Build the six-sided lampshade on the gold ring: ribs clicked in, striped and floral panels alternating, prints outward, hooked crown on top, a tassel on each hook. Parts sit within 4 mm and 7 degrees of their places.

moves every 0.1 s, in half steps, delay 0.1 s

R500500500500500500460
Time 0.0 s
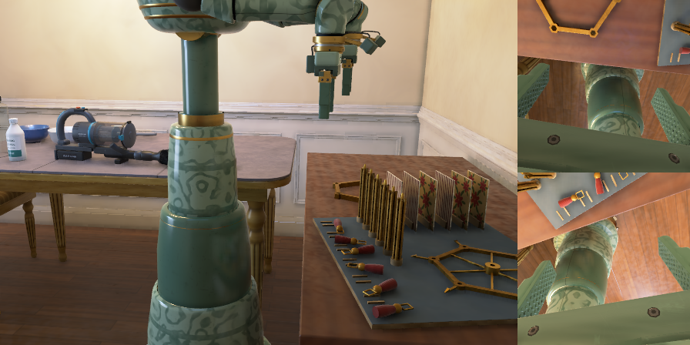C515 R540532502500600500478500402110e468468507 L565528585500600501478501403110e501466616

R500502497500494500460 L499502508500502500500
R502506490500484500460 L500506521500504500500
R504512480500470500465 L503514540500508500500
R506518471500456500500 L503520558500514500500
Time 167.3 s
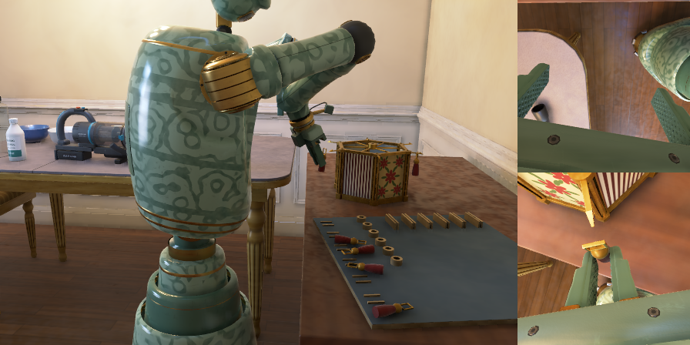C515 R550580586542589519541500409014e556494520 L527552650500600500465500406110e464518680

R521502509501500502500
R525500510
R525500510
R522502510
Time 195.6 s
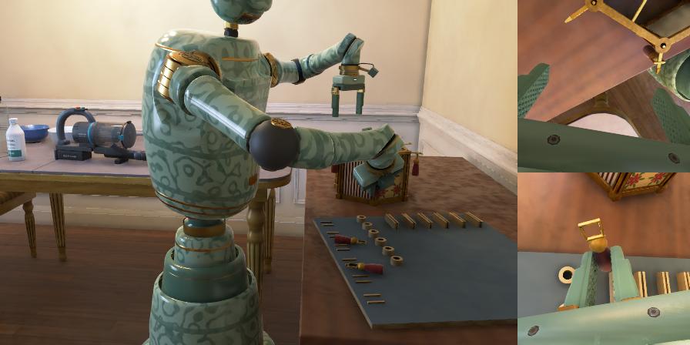C515 R580585542514564575594467511016e514542462 L578552640500600500423500436110e539518698

R530480572534526548500
R525482566526520539500e532508546
R514490556514512522500e526502536
R507496542e518500524
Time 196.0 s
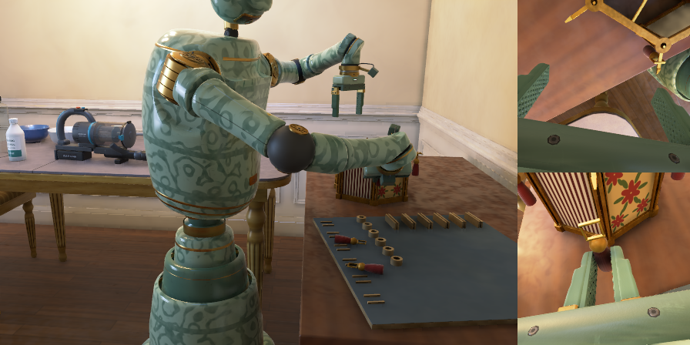C515 R586581557509551586600500490016e521545472 L578552640500600500423500436110e539518698

R501498523
hold
hold
hold
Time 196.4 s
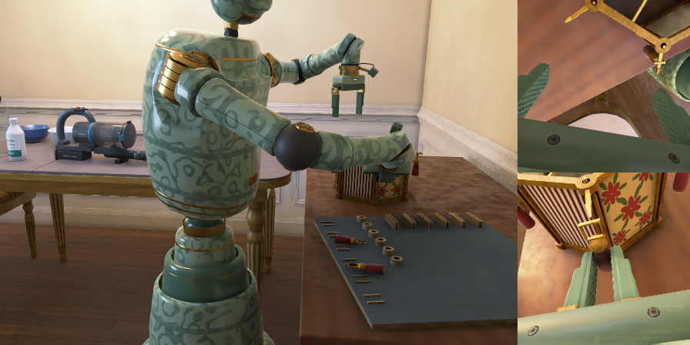C515 R587581561509550586599501489016e522545474 L578552640501600500423500436110e539518698

hold
R499498508
R500496518501500502500
R501496526
R502498527
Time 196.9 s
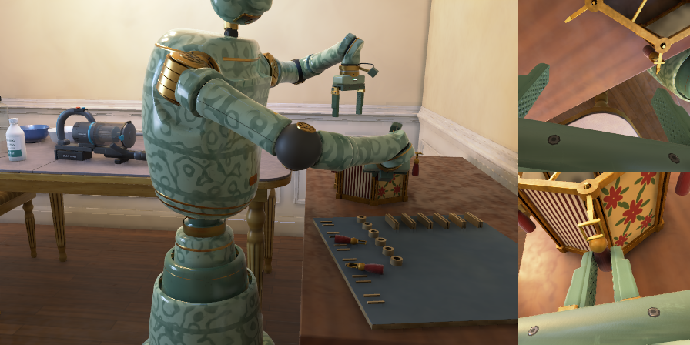C515 R587581564509550586599501489016e523545476 L578552640500600500423500436110e539518698

R501500528
R501502526
R501506520
R501508510
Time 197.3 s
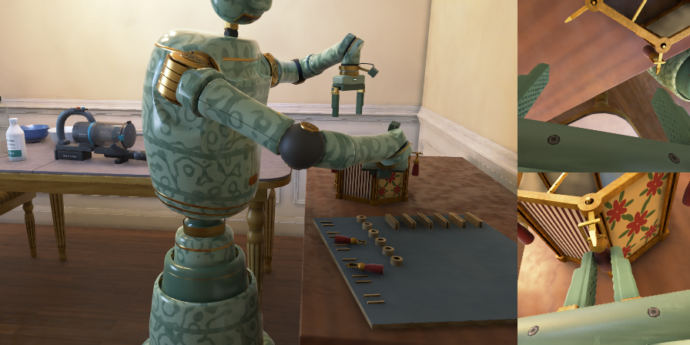C515 R588581570509550586599501489016e525545479 L578552640500600500423500436110e539518698

hold
R498500501
hold
hold
R500500500500500500514
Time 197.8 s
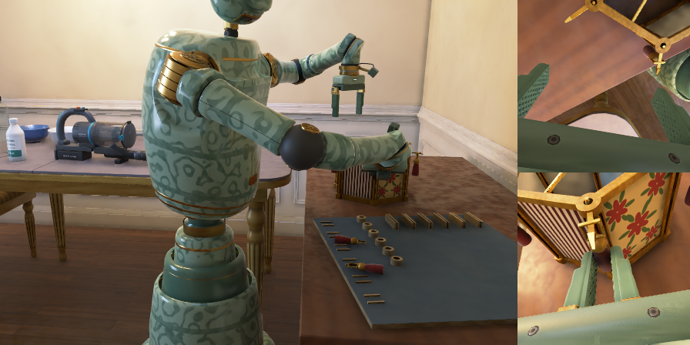C515 R588582570509550586599501489016e525546480 L578552640500600500423500436110e539518698

hold
hold
hold
R497498497
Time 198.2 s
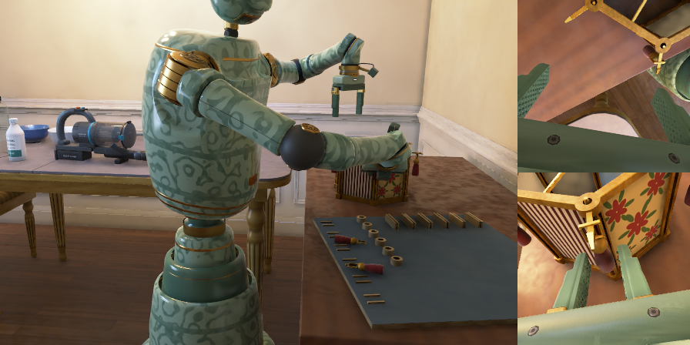C515 R588582570509550586599501489030e525546480 L578552640500600500423500436110e539518698

R497492481
R494484460
R491478431499498498500e479482452
R487478406493496495500e470472438
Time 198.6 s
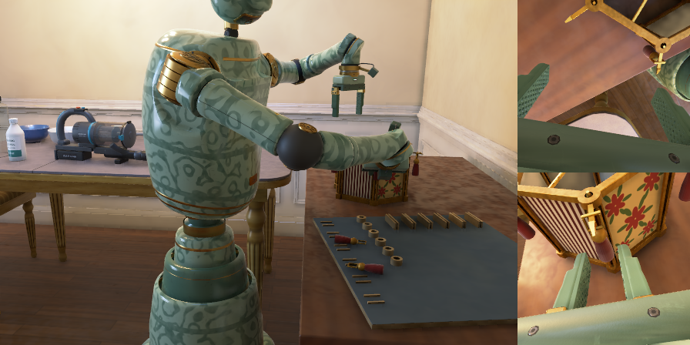C515 R587580562509550586599501489030e522544474 L578552640500600500423500436110e539518698

R478498384471488485500e469456434
R469520373448478474500e469442437
R465532366434474467500e466440439
R466532363431472467500e463444445
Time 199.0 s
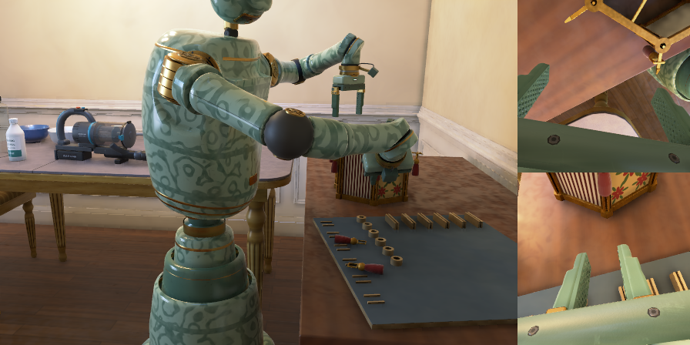C515 R581582536510573567598483505030e515533460 L578552640500600500423500436110e539518698

R466530360431470470500e462446451
R466524360430470471500
R464518361430468471500
R463514366431468470500
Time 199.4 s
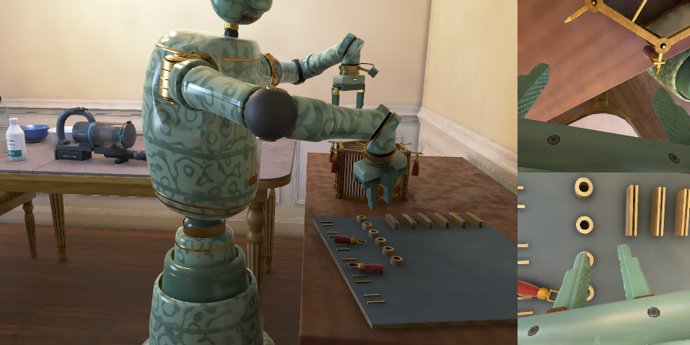C515 R574588506519594527588472537030e505524450 L578552640500600500423500436110e539518698

R459510371431466470500
R457506378431466470500
R452504390433464468500
R447502406436462466500
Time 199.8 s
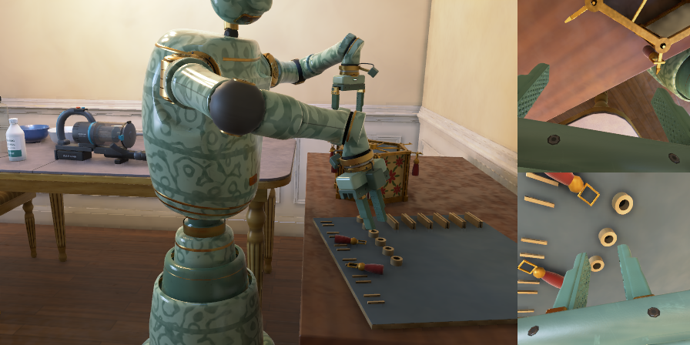C515 R565589480539591488569480570030e490522441 L578552640500600500423500436110e539518698

R439504426440462462500
R433506447445464458500
R437514470452468457500
R451520487463474461500
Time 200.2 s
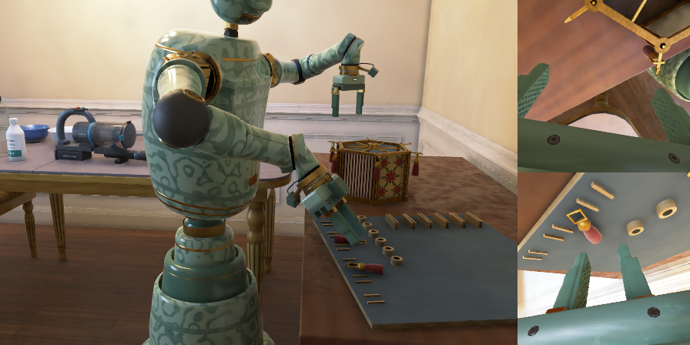C515 R552591468569566469544496590030e467528437 L578552640500600500423500436110e539518698

R482524492479484476500
R512522492e510508502
R518514493
hold
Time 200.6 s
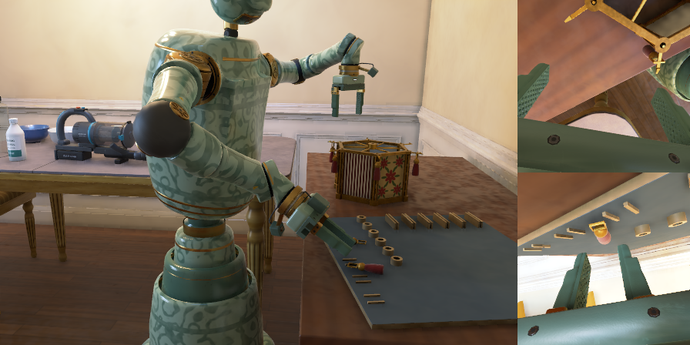C515 R551596467578555469537500593030e465530437 L578552640500600500423500436110e539518698

hold
hold
R512506495503500500500
R523516490504500499500
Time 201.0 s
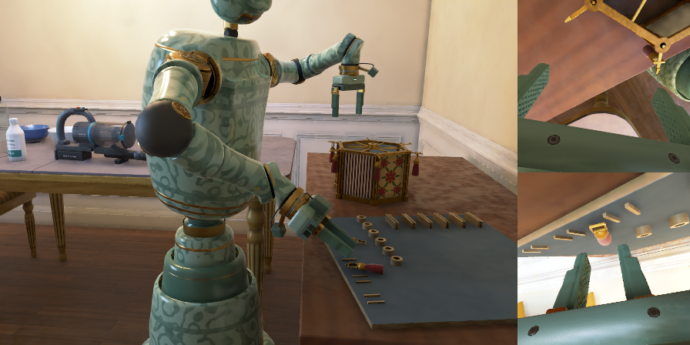C515 R552596466577555469537499593030e465530437 L578552640501600500423500436110e539518698

R532522485504500499500
R537526484
R532522488503500500500
R523516493
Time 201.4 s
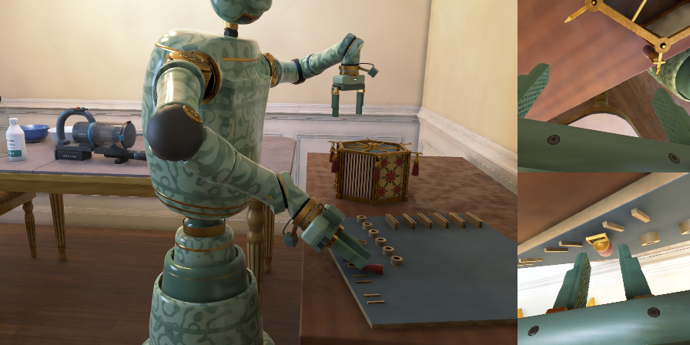C515 R559602463578556471537497593030e471532438 L578552640500600500423500436110e539518698

R512508495
hold
hold
hold
R498500501500500500481
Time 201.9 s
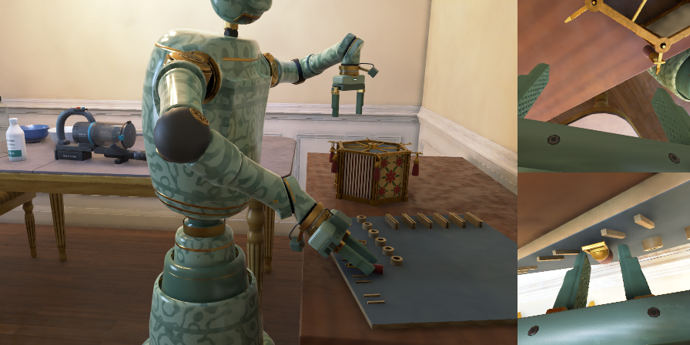C515 R561603463578556471537497593030e472533439 L578552640501600500423500436110e539518698

hold
hold
hold
R500488500
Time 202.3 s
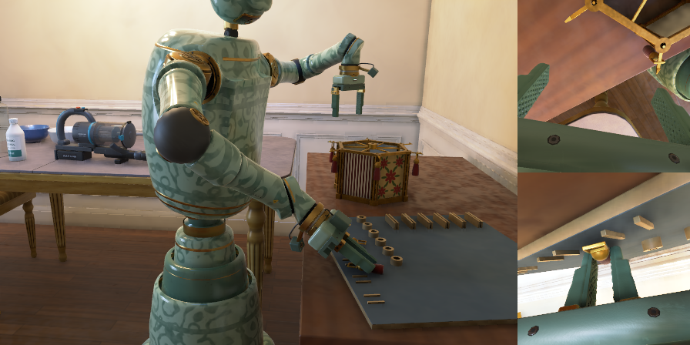C515 R561603463578556471537497593015e472533439 L578552640500600500423500436110e539518698

R502470499
R499446487498504501500
R495424467495510507500
R489410441492518512500
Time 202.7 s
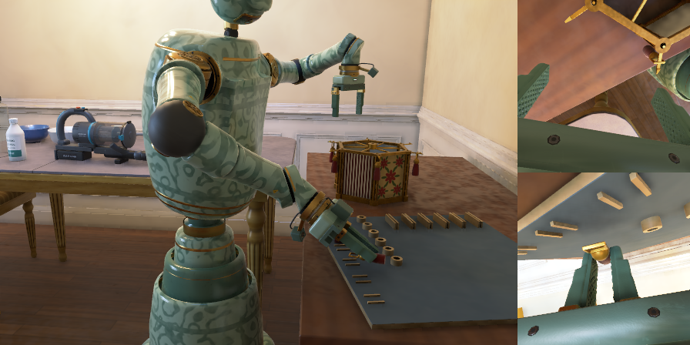C515 R560590458574558466542500591015e468528437 L578552640500600500423500436110e539518698

R483408417489528518500e477446491
R475408405488534523500
R471408403488536526500
R469410410490536525500
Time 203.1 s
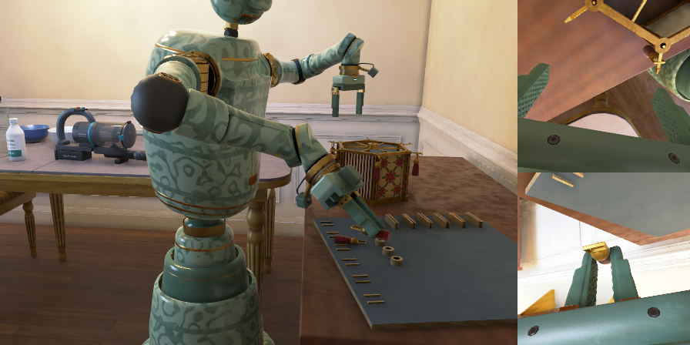C515 R556573441557564448558513580015e463518436 L578552640500600500423500436110e539518698

R469414418491534523500
R472428434493528519500
R479448455496520514500
R488468474497514508500
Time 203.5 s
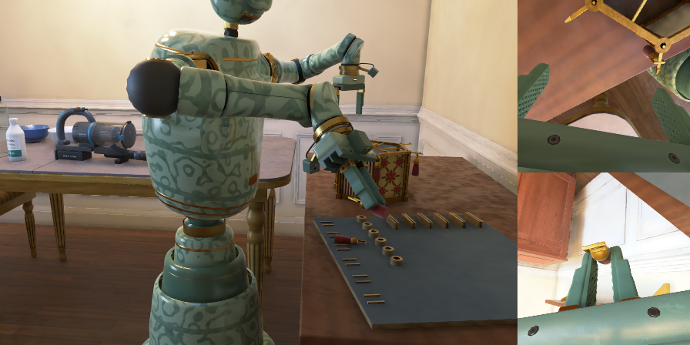C515 R550558427536568436570525567015e463513436 L578552640500600500423500436110e539518698

R495486488
hold
hold
hold
B500500507
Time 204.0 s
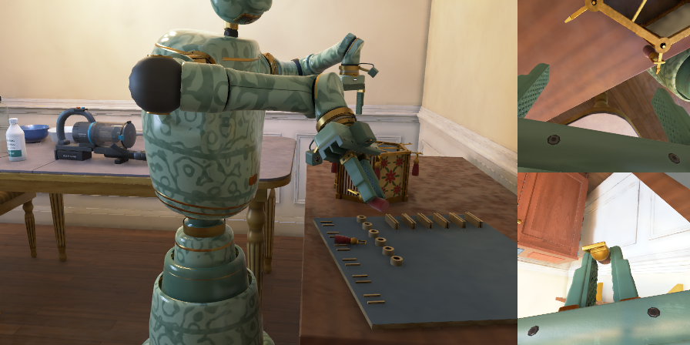C515 R550556425533568434572527564015e464512436 L578552640501600500423500436110e539518698

B500501518
B500502532
B500503544
B500504555
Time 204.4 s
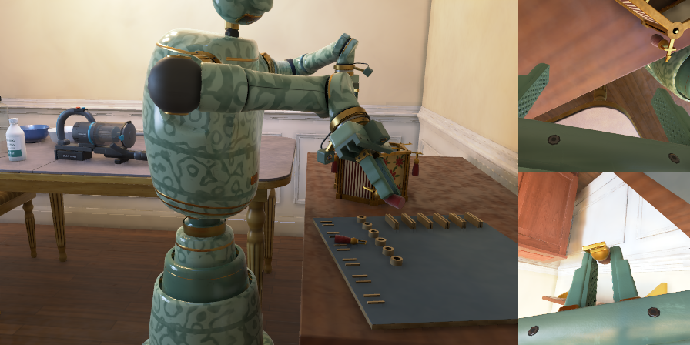C515 R566556436540568438564527572015e476512437 L571552653500600500430500429110e528518704

B500504563
B500504570
B500504574
B500505576
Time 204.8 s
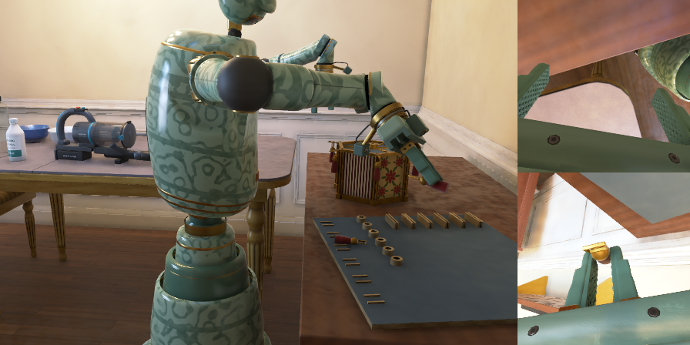C515 R591556459550568447550527582015e505512444 L556552673500600500444500417110e502518717

B500505575
B500504573
B500504567
B500504559
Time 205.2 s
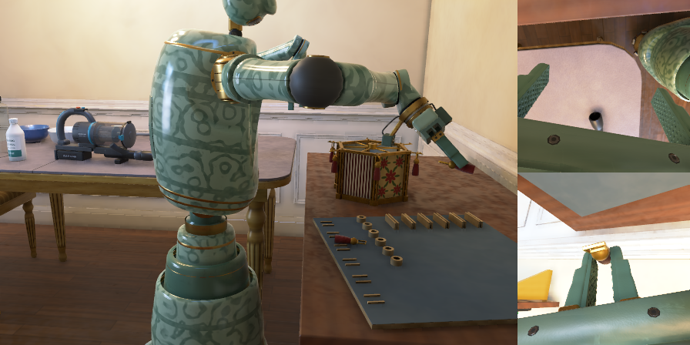C515 R614556491561568459531527591015e534512458 L534552692501600500464500407110e472518723

B500503550
B500502539
B500502526
B500501513
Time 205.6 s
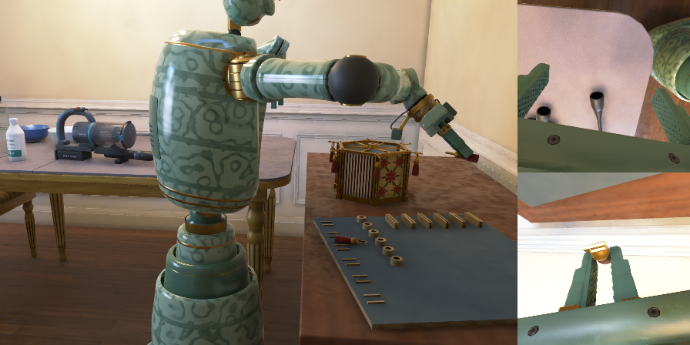C515 R624556511565568466520527594015e548512469 L520552701501600500475500403110e454518724

B500500507
B500501513
B501501526
R498498504500500500500 B502502539
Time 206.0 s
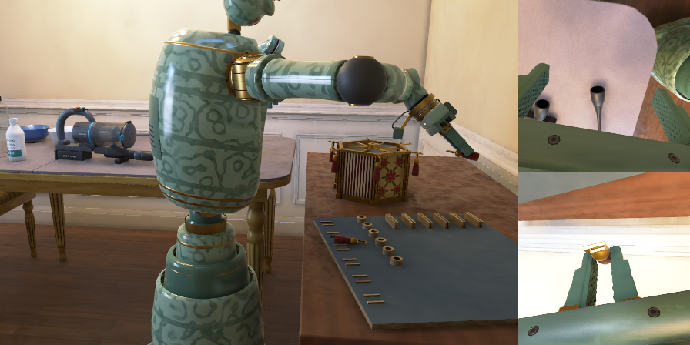C515 R627556518567568470516527595015e553512473 L514552703500600500480501402110e448518724

B502502550
R500500500 B502503560
B502503567
B503503572
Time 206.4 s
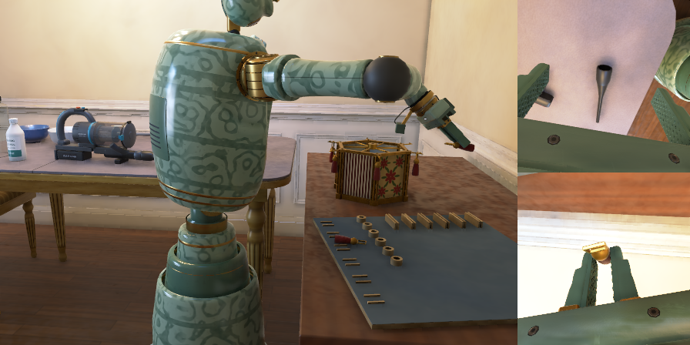C515 R636556549571568482499527596015e572512492 L493552712500600500497500400110e424518721

B503503576
B503504577
B502504575
B502504571
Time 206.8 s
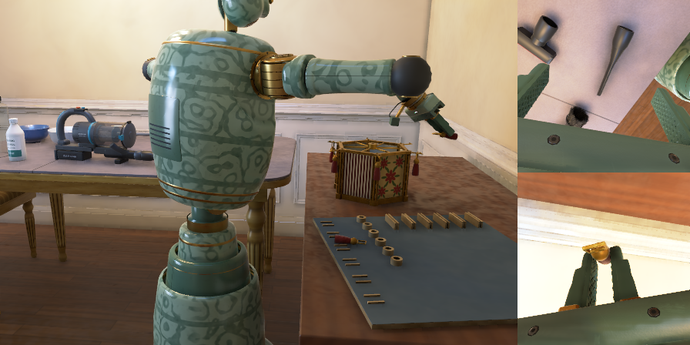C515 R640556591573568498477527594015e590512520 L464552717500600500519500402110e395518710

B502503566
B502502558
B502502549
B502502538
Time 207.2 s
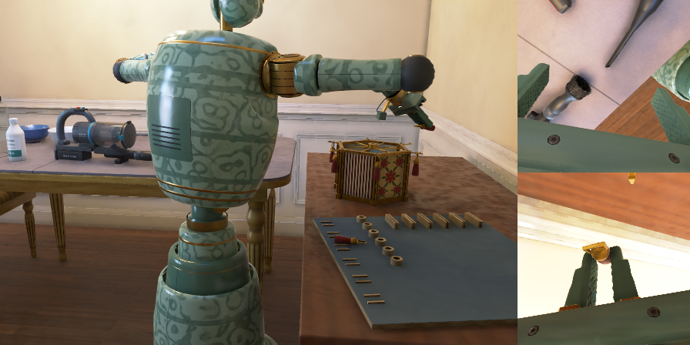C515 R637556623572568511461527588015e600512545 L441552716500600500537500407110e374518697

B501501525
B500501512
hold
hold
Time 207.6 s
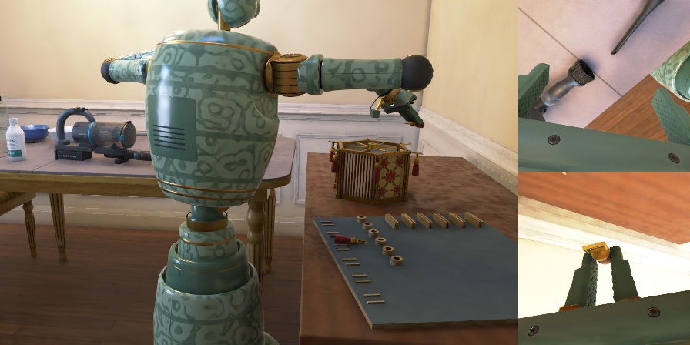C515 R635556632572568515457527586015e602512552 L435552715500600501541500409110e369518693

hold
R505512496498502510500
R512524492496506522500
R518534487493512538500
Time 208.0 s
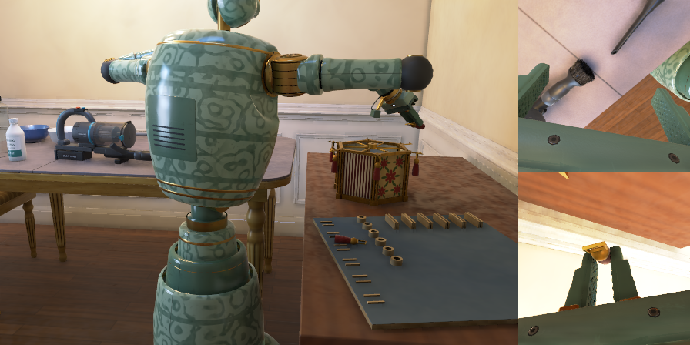C515 R636559631567574512457525587015e602512552 L435552716500600500541500409110e369518693

R521542484489514552500
R520540483487514564500
R515534484487514570500
R511536488488514571500
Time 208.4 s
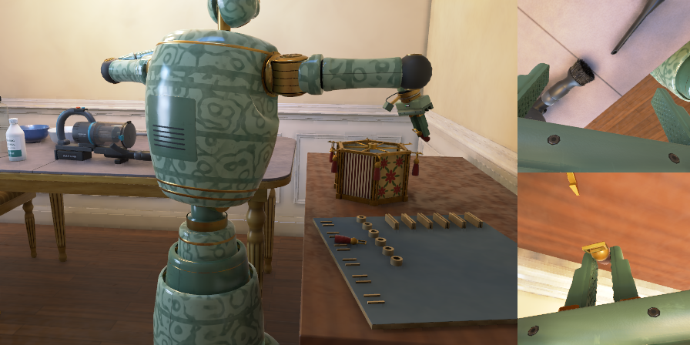C515 R640567627528596499457514589015e603512559 L435552716500600501541500409110e369518693

R506542489488512571500
R495550488490508565500
R485550486492504549500
R476532484495502528500
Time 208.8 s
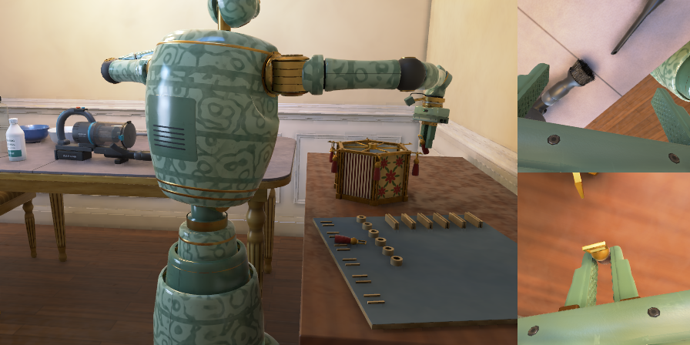C515 R640578625482598490459501591015e604516575 L435552716500600500541500409110e369518693

R470510484
R480498489
R493498495
hold
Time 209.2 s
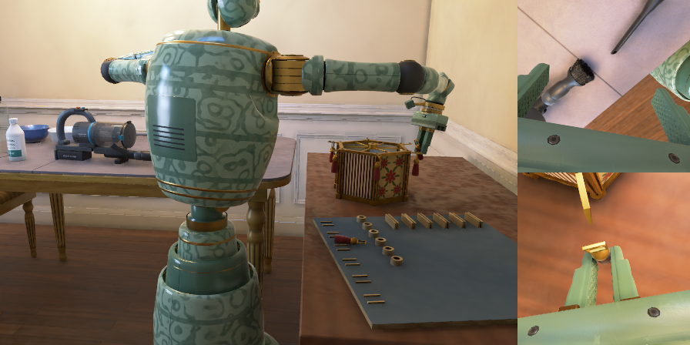C515 R635579623478597490459500591015e604516572 L435552715500600501541500409110e369518693

hold
R492498497
R481500493498502501500
R474502488495502507500
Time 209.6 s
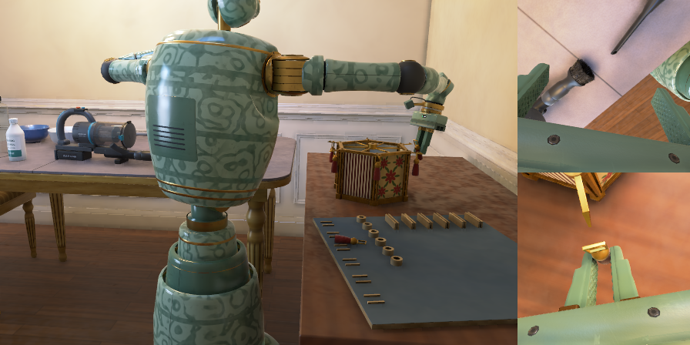C515 R634579623477597489460501592015e604516570 L435552716500600500541500409110e369518693

R470502487492500515500
R467502486491500521500
R468504488492500518500
R478508490495500510500
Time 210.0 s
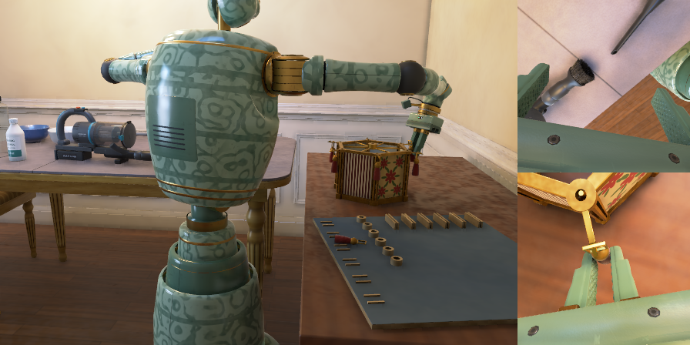C515 R627580620466593484460501592015e604517571 L435552716500600500541500409110e369518693

R489510494498500504500
R495506497
hold
hold
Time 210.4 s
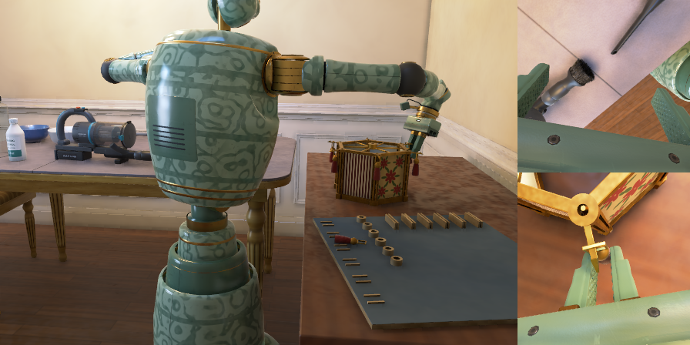C515 R626581619464592483460501592015e604517570 L435552716500600500541500409110e369518693

hold
R500498500500500500516
hold
hold
hold
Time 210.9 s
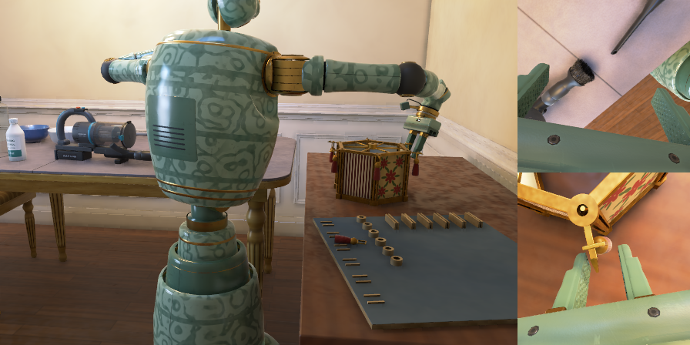C515 R626581619464592483460501592031e604517570 L435552716500600500541500409110e369518693

R507492502
R519480507
R535460510502502499500
R550438509502508496500e496470532
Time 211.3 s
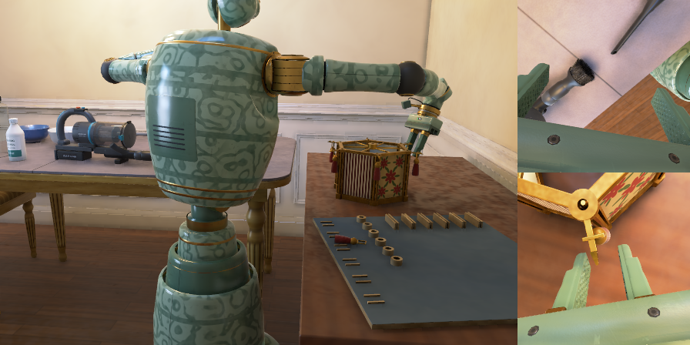C515 R628579620464592483460501592031e604516574 L435552716500600500541500409110e369518693

R552426487504526486500
R540426449506548473500
R526430414507566468500
R517434398504572468500
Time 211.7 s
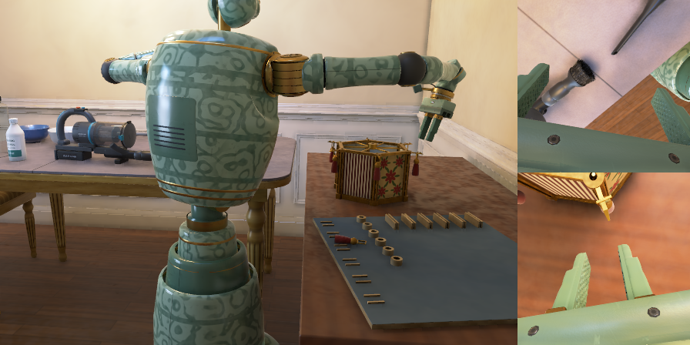C515 R638563614474596495485502599031e603509559 L435552716500600500541500409110e369518693

R509442391498574473500
R499452387494576478500
R490460382493578482500
R480470380491578487500
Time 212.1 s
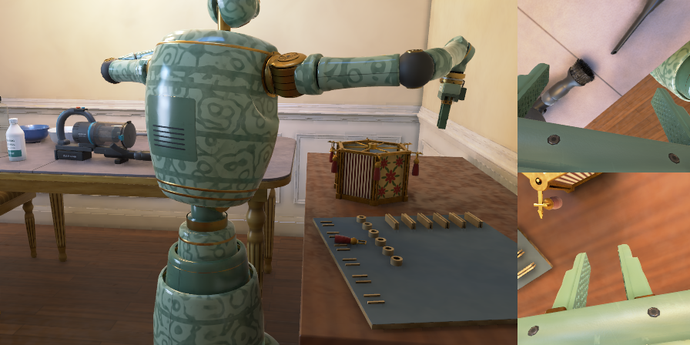C515 R639552590494600503541500591031e594512533 L435552716500600500541500409110e369518693

R469480382492578491500
R461490385492578494500
R455500388493578498500
R452510393493580501500e430496428 Le501500502
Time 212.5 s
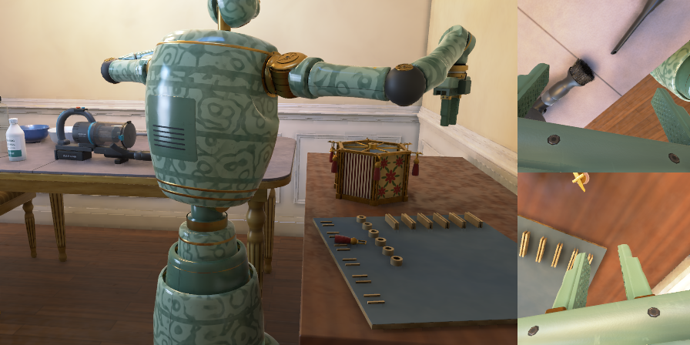C515 R633548566502600500584499554031e582520516 L435552716500600500541500409110e369518693

R448518397493580501500e419472428
R444524403493578501500e414462434
R443532404491578502500e415474444
R441542405490578504500e419486456
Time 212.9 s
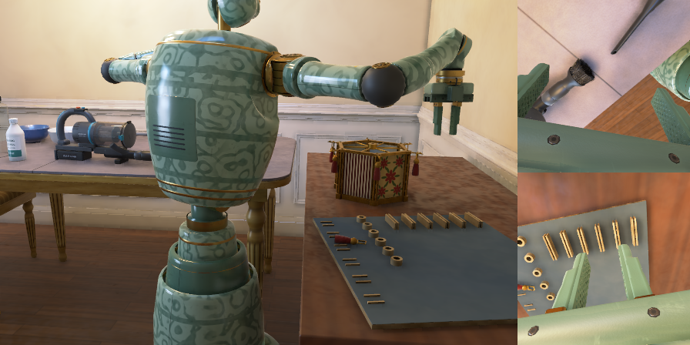C515 R621553544500600495600500497031e564515502 L435552715500600500541500409110e369518693

R440550406488578505500e424490465
R436554408485578507500e427486471
R431556412484576512500e436482479
R427560413482574516500e447480485
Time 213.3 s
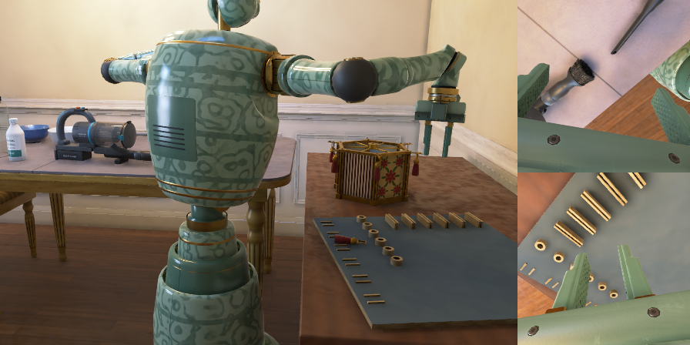C515 R608564524491599488581500442031e548512495 L435552715500600500541500409110e369518693

R422560417481572521500e464478492
R417560423482572529500e479476497
R415556433485570534500e496476501
R415552442487566540500e508482503
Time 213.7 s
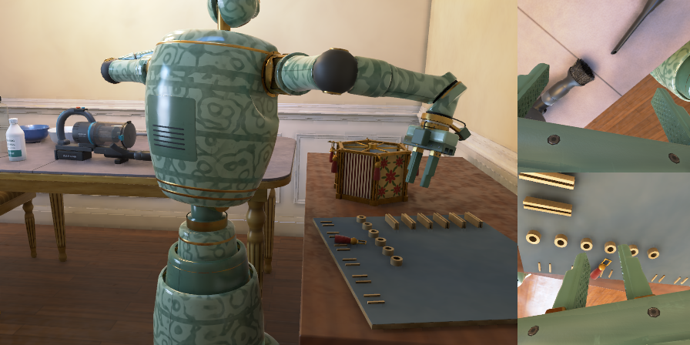C515 R591577507466593487539501408031e542508494 L435552715500600500541500409110e369518693

R415546452493564543500e521490506
R422540462497562545500e535498510
R428536472498556544500e538508510
R436534484502544538500e531520508
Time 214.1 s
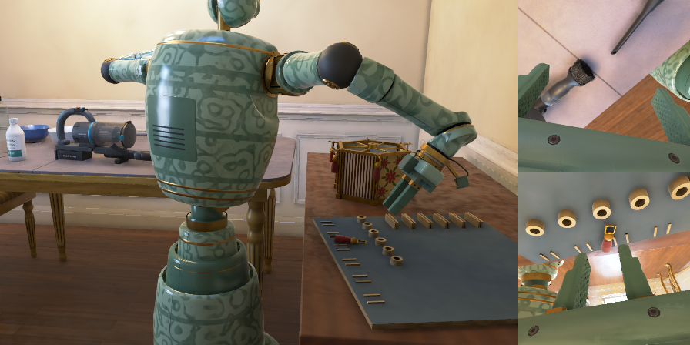C515 R573587497435576507491501400031e548507496 L435552715500600500541500409110e369518693

R447532493504530526500
R459530501
R474520504
R489508502
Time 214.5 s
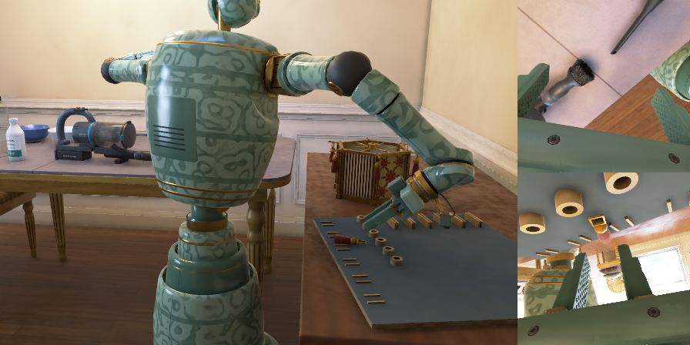C515 R562594496427565521473500404031e549511496 L435552715500600500541500409110e369518693

R498502501500500500500
hold
hold
hold
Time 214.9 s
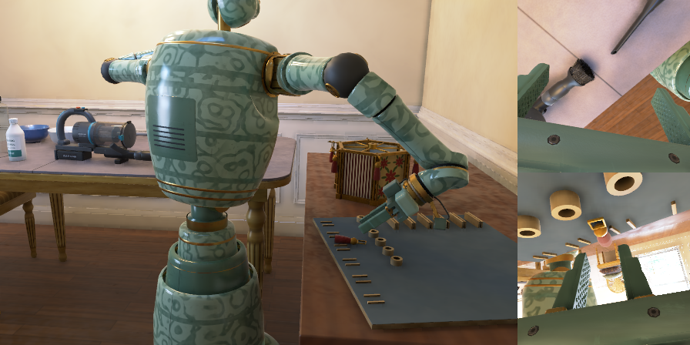C515 R562595496427565521473500404031e548511496 L435552715500600501541500409110e369518693

R490508501497498500500
R478518506496498501500
R469528511496498501500
R464532510
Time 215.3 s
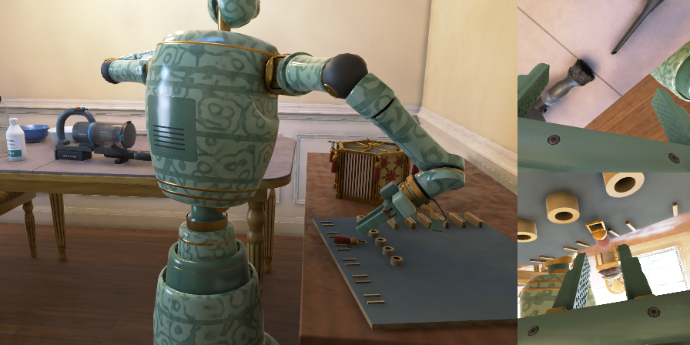C515 R559597497426565519474498403031e547512495 L435552715500600500541500409110e369518693

R467528508499500498500e472518492
R476520505
R487512503
hold
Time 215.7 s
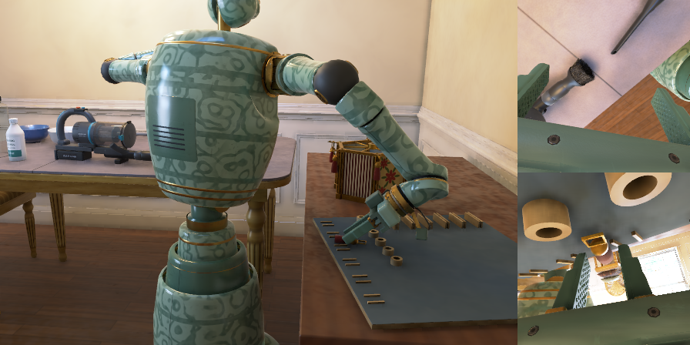C515 R552603499426565518474497403031e542515494 L435552715500600501541500409110e369518693

hold
hold
R500498500500500500481
hold
